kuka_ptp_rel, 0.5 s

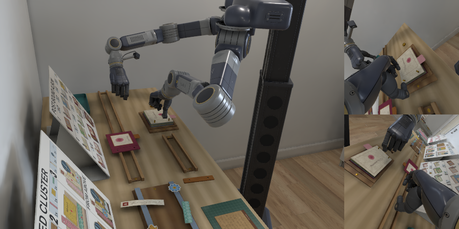R joints 3 76 -85 42 114 -78 -91, 525 55 92, 5 3 -100, -55 84 0, 20, tips 16 23 106, 17 72 107, 6 44 74, -10 40 66, -21 39 59. L joints 78 65 -124 128 37 -41 5, 342 118 65, 19 3 -98, -50 86 -7, 26, tips 16 -19 106, 16 -75 108, 6 -43 74, -10 -40 66, -22 -39 59. Torso joints 589. Base. Camera 134 1258 639, 12 -89 -44, -99 -16 4

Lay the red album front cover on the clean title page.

R: GRIP(19.4)
L: PTP_REL {A1 -0.43, A2 19.99, A3 -3.89, A4 -10.36, A5 22.93, A6 25.12, A7 -15.24}
L: GRIP(25.7)
